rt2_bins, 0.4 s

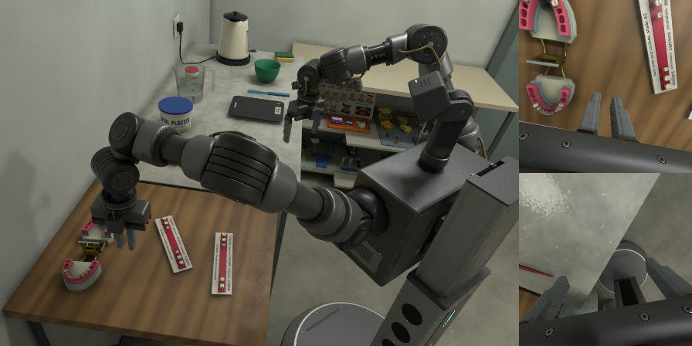R 453 60 121, 0 0 -100, 0 -100 0, 110. L 313 690 90, 0 1 -100, -66 -75 -1, 16. Base. Camera -297 838 774, 61 -51 -61, -58 -81 10

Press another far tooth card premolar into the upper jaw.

0 128 128 128 128 128 128 0 119 71 122 128 128 182 219 128 128 128
